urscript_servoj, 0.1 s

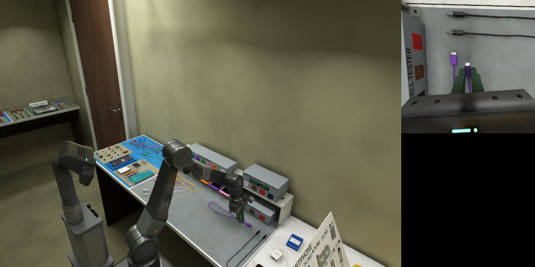R joints 11 33 90 -18 53 83, 528 -210 53, 3 -26 -96, -99 -12 0, 11. Torso joints 324. Base. Camera -330 -733 1013, 65 63 -43, 70 -72 1
servoj([0.1903, 0.5821, 1.5689, -0.3170, 0.9280, 1.4453])
rq_move(229)
set_torso([0.324])
set_base([0.000, 0.000, 0.0000])

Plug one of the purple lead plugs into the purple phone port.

servoj([0.0945, 0.5178, 1.5984, -0.3081, 0.9295, 1.2971])
rq_move(255)
set_base([0.000, 0.000, -0.0001])
